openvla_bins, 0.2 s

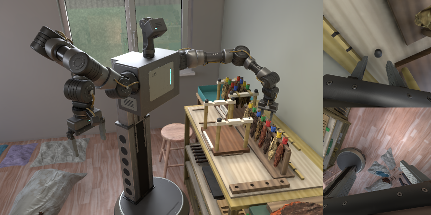R -253 131 913, 3 89 46, -61 38 -70, 110. L 682 68 1683, 11 83 55, -79 -27 55, 46. Camera 931, -3 -89 -46

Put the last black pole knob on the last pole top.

128 128 128 128 128 128 255 128 130 130 128 129 127 107
